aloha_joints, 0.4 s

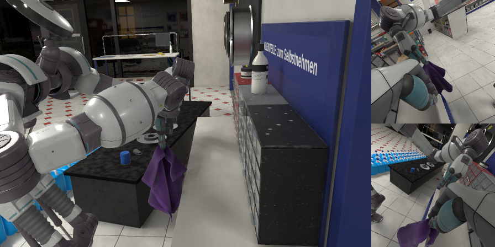R joints 98 60 -65 115 114 -74 -36, 572 -160 1042, -14 4 -99, 1 100 4, 0, tips 19 49 153, 28 67 156, 9 56 78. L joints 82 35 -44 115 94 -88 -18, 572 18 1042, -14 -4 -99, -1 100 -4, 0, tips 19 -49 152, 27 -64 155, 9 -55 85. Torso joints 443. Camera 765 -1116 1422, -11 95 -31, 99 10 -5
[1.424, 0.615, -0.767, 2.007, 1.637, -1.529, -0.319, 0.00, 0.019, -0.049, 0.152, 0.027, -0.064, 0.155, 0.009, -0.055, 0.085, 1.705, 1.040, -1.139, 2.002, 1.988, -1.286, -0.620, 0.00, 0.019, 0.049, 0.153, 0.028, 0.067, 0.156, 0.009, 0.056, 0.078, 0.443]

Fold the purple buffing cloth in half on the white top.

[1.424, 0.616, -0.767, 2.007, 1.637, -1.529, -0.320, 0.00, 0.021, -0.051, 0.152, 0.027, -0.063, 0.155, 0.009, -0.055, 0.085, 1.706, 1.039, -1.139, 2.002, 1.988, -1.286, -0.620, 0.00, 0.024, 0.071, 0.145, 0.029, 0.043, 0.146, 0.009, 0.056, 0.078, 0.443]
